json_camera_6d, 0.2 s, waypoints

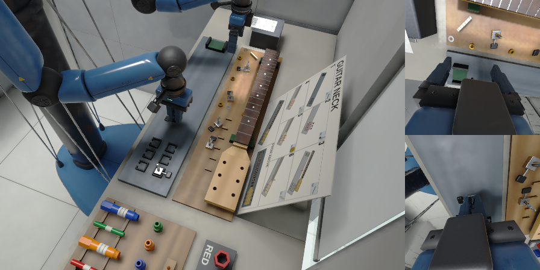R -84 -55 888, -4 58 82, 92 33 -19, 13. L 122 -346 1046, -3 57 82, -33 77 -55, 94. Base. Camera 742, 3 -57 -82
{"right": {"position": [-0.084, -0.055, 0.888], "rotation": [0.385, -0.746, 0.544, 0.922, 0.334, -0.195], "gripper": 0.013}, "left": {"position": [0.122, -0.346, 1.046], "rotation": [0.942, 0.293, -0.165, -0.334, 0.766, -0.550], "gripper": 0.094}, "base": [0.000, 0.000, 0.000]}

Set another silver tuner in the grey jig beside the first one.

{"right": {"position": [-0.084, -0.055, 0.888], "rotation": [0.385, -0.746, 0.543, 0.922, 0.334, -0.195], "gripper": 0.000}, "left": {"position": [0.122, -0.346, 1.046], "rotation": [0.942, 0.292, -0.165, -0.334, 0.766, -0.550], "gripper": 0.094}, "base": [0.000, 0.001, 0.000]}
